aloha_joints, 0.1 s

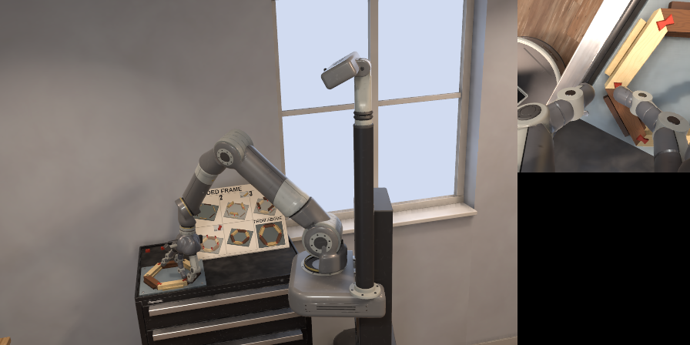R joints 5 39 -25 103 21 48 -21, 589 -200 57, 11 8 -99, 74 -67 3, 22, tips 0 -23 176, 30 125 157, 0 22 178, -30 125 157. Torso joints 892. Base. Camera 15 1476 1007, 15 -94 -30, -99 -13 -7
[0.082, 0.679, -0.429, 1.804, 0.373, 0.842, -0.358, 0.14, 0.000, -0.023, 0.176, 0.030, 0.125, 0.157, 0.000, 0.022, 0.178, -0.030, 0.125, 0.157, 0.892, 0.000, 0.000, 0.000]

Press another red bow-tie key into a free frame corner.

[0.083, 0.681, -0.437, 1.765, 0.327, 0.886, -0.374, 0.17, 0.000, -0.025, 0.176, 0.030, 0.125, 0.157, 0.000, 0.024, 0.178, -0.030, 0.124, 0.157, 0.892, 0.000, 0.000, 0.000]
